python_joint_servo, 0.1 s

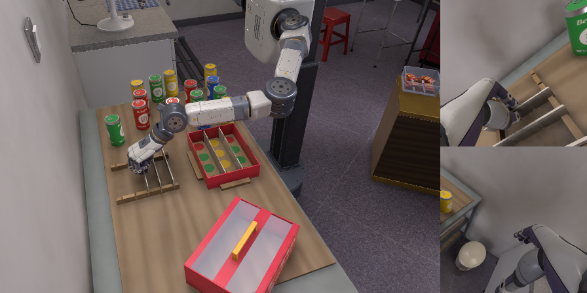R joints 109 69 -77 120 -97 90 -130, 480 -288 1133, 0 0 -100, 100 0 0, 96, tips 15 -12 123, 21 106 124, 4 106 125, -13 107 122, -28 104 102. L joints 69 55 -70 66 70 -47 13, 707 442 875, 8 0 -100, -100 1 -8, 0, tips 15 -37 125, 24 -51 126, 7 -52 125, -10 -40 66, -21 -39 59. Torso joints 647. Camera 736 1254 1649, -26 -71 -66, -94 34 0
right.servo_j([1.907, 1.210, -1.340, 2.100, -1.694, 1.574, -2.264])
right.gripper.move(0.096)
right.move_thumb(0.015, -0.012, 0.123)
right.move_index(0.021, 0.106, 0.124)
right.move_middle(0.004, 0.106, 0.125)
right.move_ring(-0.013, 0.107, 0.122)
right.move_little(-0.028, 0.104, 0.102)
left.servo_j([1.208, 0.958, -1.226, 1.159, 1.215, -0.814, 0.221])
left.gripper.move(0.000)
left.move_thumb(0.015, -0.037, 0.125)
left.move_index(0.024, -0.051, 0.126)
left.move_middle(0.007, -0.052, 0.125)
left.move_ring(-0.010, -0.040, 0.066)
left.move_little(-0.021, -0.039, 0.059)
torso.move(0.647)

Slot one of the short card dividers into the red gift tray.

right.servo_j([1.908, 1.211, -1.339, 2.101, -1.693, 1.574, -2.264])
left.servo_j([1.228, 0.965, -1.218, 1.169, 1.219, -0.842, 0.218])
left.move_thumb(0.018, -0.059, 0.115)
left.move_index(0.022, -0.043, 0.122)
left.move_middle(0.006, -0.044, 0.120)
left.move_ring(-0.010, -0.040, 0.063)
left.move_little(-0.020, -0.039, 0.056)
